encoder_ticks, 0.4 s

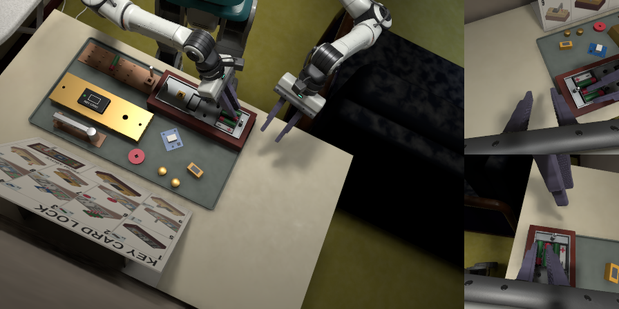R joints 71 0 -74 80 -111 70 -3, 470 186 84, 12 51 -85, 98 -22 1, 20. L joints 42 63 -32 112 -111 78 11, 528 305 124, 48 -21 -85, -41 -91 0, 41. Torso joints 391. Base. Camera 944 121 1044, -33 9 -94, -21 96 16
2852,2052,1207,2954,788,2845,2009,20,2530,2763,1680,3317,790,2936,2174,41,391,0,0,2048

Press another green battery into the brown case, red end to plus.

2886,2062,1226,2973,824,2902,2035,28,2531,2764,1681,3317,791,2937,2174,41,391,0,0,2048
